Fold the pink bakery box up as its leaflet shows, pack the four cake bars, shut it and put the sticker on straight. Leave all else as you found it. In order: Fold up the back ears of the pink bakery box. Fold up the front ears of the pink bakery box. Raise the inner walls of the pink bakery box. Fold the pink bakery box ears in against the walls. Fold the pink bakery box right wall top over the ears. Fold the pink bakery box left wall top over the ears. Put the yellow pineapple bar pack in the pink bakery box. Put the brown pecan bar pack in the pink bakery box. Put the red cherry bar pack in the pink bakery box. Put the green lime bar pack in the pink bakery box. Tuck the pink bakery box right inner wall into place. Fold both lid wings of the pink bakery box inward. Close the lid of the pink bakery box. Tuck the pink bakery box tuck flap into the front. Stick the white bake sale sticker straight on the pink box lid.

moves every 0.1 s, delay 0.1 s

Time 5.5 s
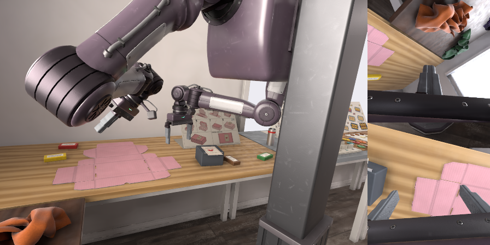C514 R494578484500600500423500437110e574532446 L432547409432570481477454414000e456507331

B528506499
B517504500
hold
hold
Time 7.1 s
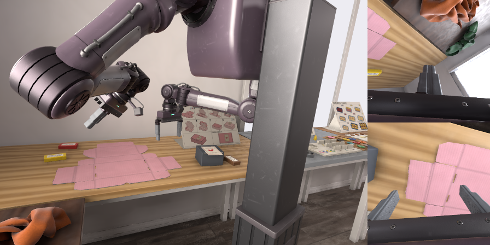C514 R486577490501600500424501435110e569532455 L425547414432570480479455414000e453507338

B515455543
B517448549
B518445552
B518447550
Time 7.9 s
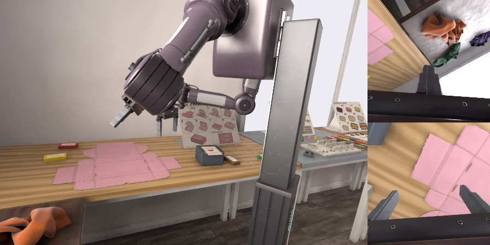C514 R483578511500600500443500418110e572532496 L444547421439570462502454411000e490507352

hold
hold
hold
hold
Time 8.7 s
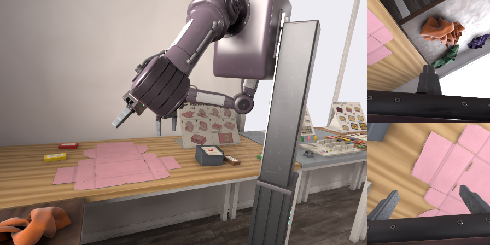C514 R482577510500600500444500417110e572532496 L445547421440570462503454411000e490507352

hold
R502499505507493502460 L493498502497511499500
R503498511516485505460 L485497505494524497500
R504497515521480506460 L479497507491533496500
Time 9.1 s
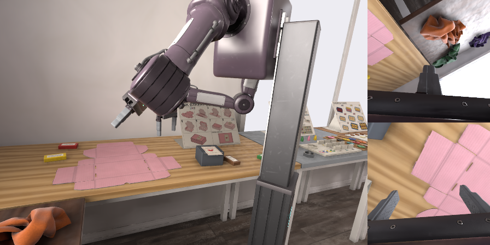C514 R482577511498600508450506413110e575532503 L442547421436570467491451413000e490503349

R505496515524477507460 L476497509489538495500
R503495515526475507460 L476497509488540495500
R503495514525474506460 L477497508487539496500
R502494513522476505460 L479497507486535497500
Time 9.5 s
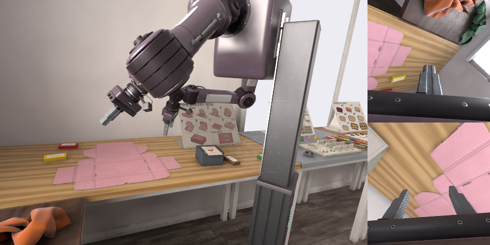C514 R483575518478589541482537409070e579521533 L431546424431572494443441442000e493496342

R502493510520477503460 L482497506485532498500e495495499
R501491509520476501460 L483498506484531500500e481482499
R500490508520474498466e465449535 L481498506481532501500e475476500
R500488508520473494500e467451525 L482498506478533502500e473478502
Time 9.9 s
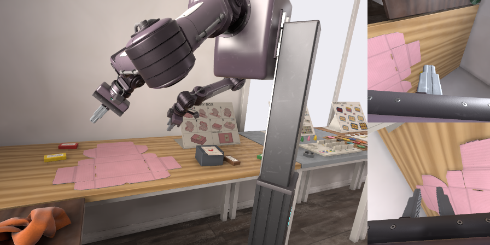C514 R484572523457572555512565425013e566499554 L422545427434574511425434493000e487489341

R500485507519472490500e477459516 L483497505477533504500e478480504
R499483504517471486500e488469512 L484497505476534506500e483486505
R498482501516471483500e499479509 L484496505475534507500e486491506
R497481499514471482500e510489507 L484496505476534506500
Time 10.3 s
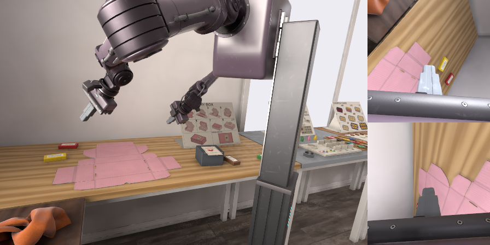C514 R482565525444565551550576459000e559483560 L413545430437576517442439554000e479482343

R496481497513472480500e513502504 L484497506477534506500
R495482495512472479500e510512499 L484498506479535505500
R495482494511473478500e498514494 L483497506480537504500
R495481494510473477500e482505492 L483497506481538503500
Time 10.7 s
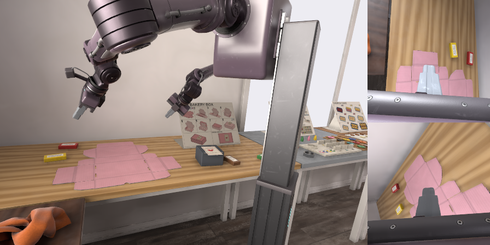C514 R480558524444572541578563498000e563484561 L406544432441577522480459589000e475480344

R495481493510473476500e466486494 L484497506482538501500
R495481493510474476500e455464494 L485498505483538500500
R495480494510474476500e454449492 L485498505483539499500
R497481495509477478500e460446489 L487498504485536498500
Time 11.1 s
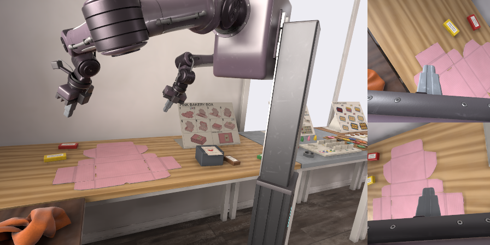C514 R477548520458585531585525546000e546472557 L397543435458585531543489590000e468483352

R499484496507482482500e469453487 L491497503488529499500
R500489498505487488500e480468490 L496497502492519500500
R501494499502494495500 L500497501497509500500
L503498500499502500500
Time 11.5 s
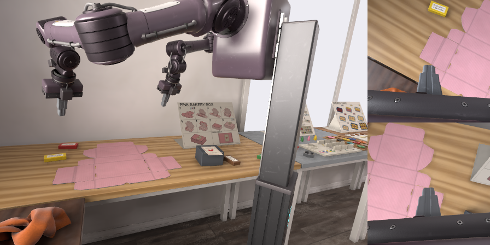C514 R476543519471590531574500568000e537458553 L393543436471591531574500568000e463485360

hold
hold
hold
R501500500
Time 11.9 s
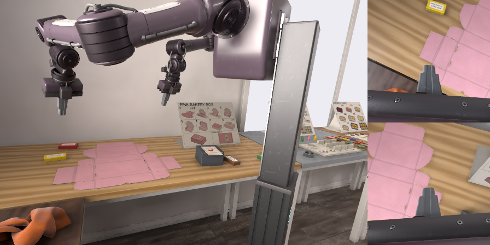C514 R476543519471591531574500568000e537458553 L393543436472591531574500567000e463485360

L500499500
hold
L502499500
hold
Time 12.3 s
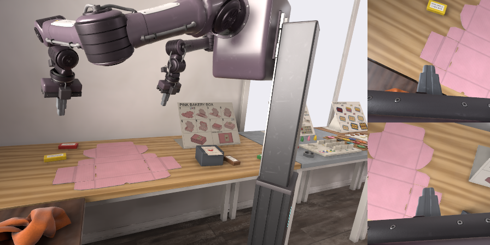C514 R476543519471591531574500568000e537458553 L392543436472591531574500568000e463485360

hold
hold
R502502500 L501502500
R502508500e499508499 L501507500e499508503
R502514500e499515499 L502514500e499516503
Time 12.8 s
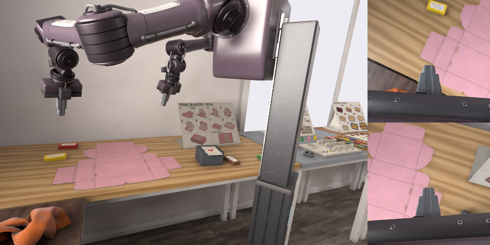C514 R476544519471590531574500568000e537460553 L392544436471591531574500568000e463486360

R501519500e499520499 L502519500e499521503
R501523500e499523499 L501523500e499522503
R502524500e499523499 L502523500e499522503
R502520500e499521499 L502520500e499522503
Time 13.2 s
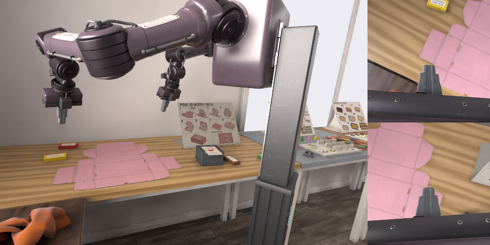C514 R476553519471591531574500568000e537469553 L392554436472591531574500568000e463495360

R502518500e499520500 L502517500e499521503
R502517500e499519500 L502516500e499520503
R501518500e499519499 L502517500e499520503
R501517500e499519499 L502518500e498520503
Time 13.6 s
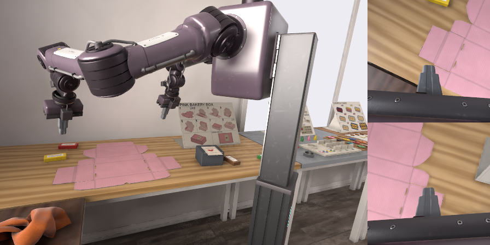C514 R476562519471591531574500568000e537478553 L392562436471591531574500568000e463504360

R501519500e499521500 L502519500e498521503
R502520500e500521500 L501519500e499522503
R502519500e500520500 L501518500e499521503
R502518501e499520499 L502517500e499520503
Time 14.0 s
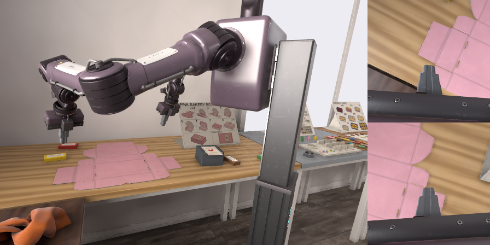C514 R476571519471591531574500568000e537487553 L392571436472591531574500568000e463513360

R501517501e499519499 L502517500e499520503
R501517500e499518499 L502517500e498520503
R501517500e499519499 L502516500e498521503
R502514500e500518500 L501513499e498520503
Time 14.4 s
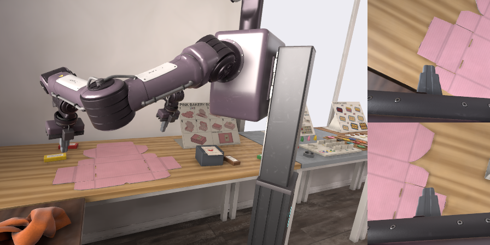C514 R476579519471591531574500568000e537495553 L393580436472591531574500568000e463522360

R502507500e500512500 L501507500e498513503
hold
L502499500
hold
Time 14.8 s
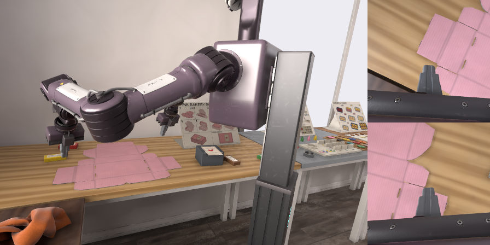C514 R476582519471591531574500568000e537498553 L392582436471591531574500568000e463524360

hold
hold
R499511505e499501500 L502510500
R497523509e499504500 L504522499
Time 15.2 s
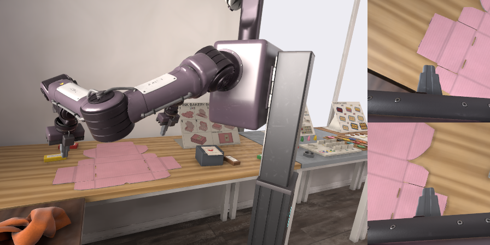C514 R476584520471591531574500568000e537498553 L393584436471591531574500568000e463525360

R495531512e501514500 L505532497
R494536514e502520500 L504536497
R494539515500500500500e501519500 L505538498
R495538513 L505537498
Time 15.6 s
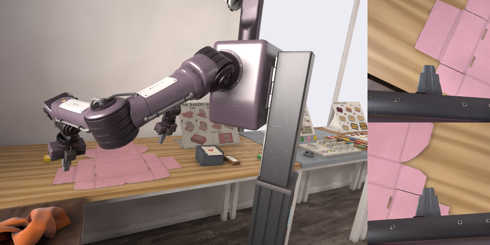C514 R472600526472591531574500567000e538505553 L394600435472591531574500568000e466529359

R497532508 L505530499
R498524503 L504523499
R498516500 L504515501
R499511499 L504511501
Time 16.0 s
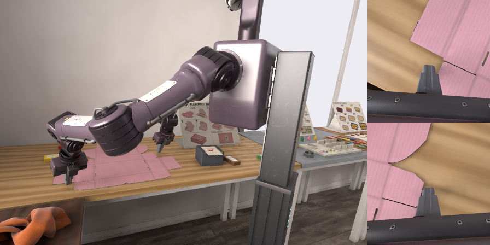C514 R470612528472591532574500567000e537511551 L395612434472591531574500568000e467533360

R501508499 L502507500
R501506500 L502505500
hold
hold
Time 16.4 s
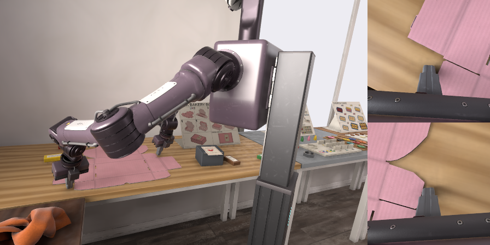C514 R470614528471590532574500567000e537512551 L396614434471591531574500568000e467534361

R499502499 L503501501
R498501499 L505500502
R496501501499500500500 L508500502
R493501505 L510500501
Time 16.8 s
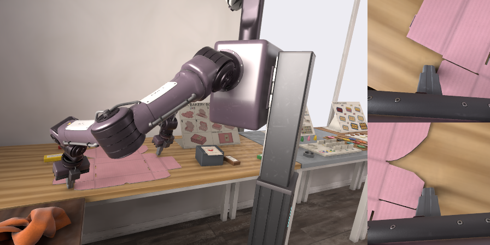C514 R470614528472591531574499568000e536512550 L397614435471591531574500568000e468534360

R492501510 L513500500
R492501515 L515500500
R492501517 L519500501
R490501519 L521500501
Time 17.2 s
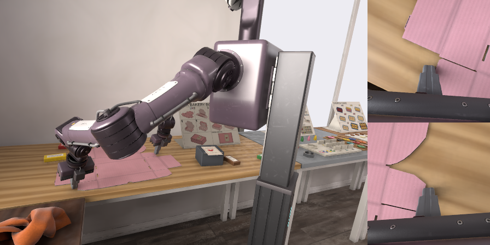C514 R466614533472591531574500568000e536511551 L402614434471591531573501568000e470532357

R489501520 L523500501
R489501519 L522500502
R490501516 L521500502
R490501515 L520500502
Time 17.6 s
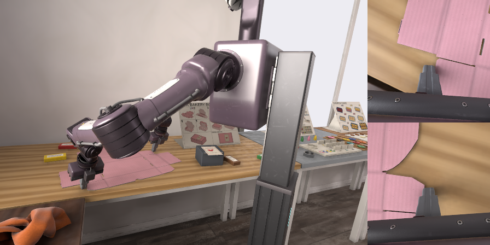C514 R461614541472591531574500567000e536511551 L411614435471591531573500568000e472530353

R490501514 L518500502
R491501512 L516500503
R493501509 L514500502
R496500507 L511499501
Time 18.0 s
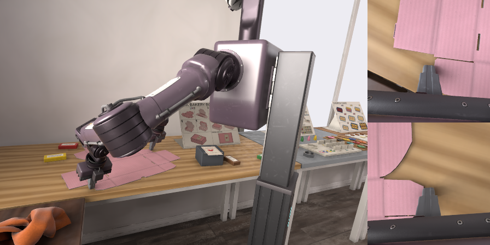C514 R457614546472591531574500567000e535511550 L418614436471591531574500568000e473529351

R501497505 L503496499
R506491505e503493504 L494489498
R507477502e504485506 L484473507
R505467500 L476463520
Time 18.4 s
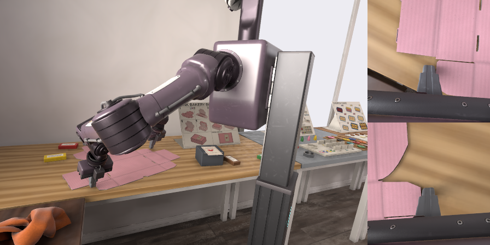C514 R458609547472591531574500568000e537507552 L415608437471591531574500568000e472527351

R503470500 L468470532
R503479501 L463482541
R502488501 L462489545
L462491545
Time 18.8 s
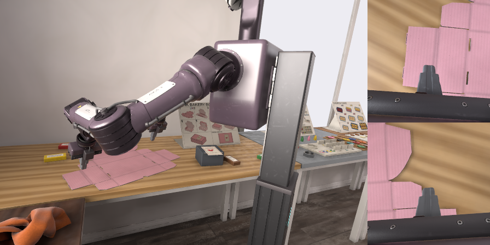C514 R459599548472591531574500568000e539502554 L399599453472591531574500567000e462535371

L462493545
L464495543
L471499534
R501499500 L478504524
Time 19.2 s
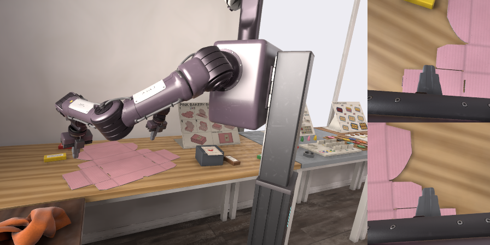C514 R459599548472591531574500567000e539502554 L383598472472591531574500567000e454533395

L489504512
hold
L501499498
hold
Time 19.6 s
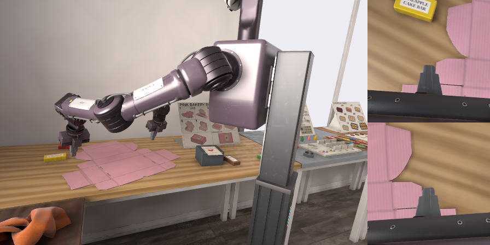C514 R458599548472591531574500568000e539502554 L379599475472591531574500567000e453531400

hold
hold
R502500500 L502500500
R503499500
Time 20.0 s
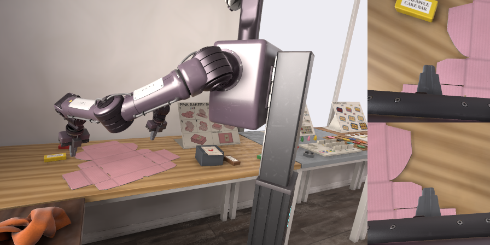C514 R458599548472591531574500568000e539502554 L379599475472591531574500568000e453532400

hold
hold
hold
R503512498 L504511499
R504524496 L505523498
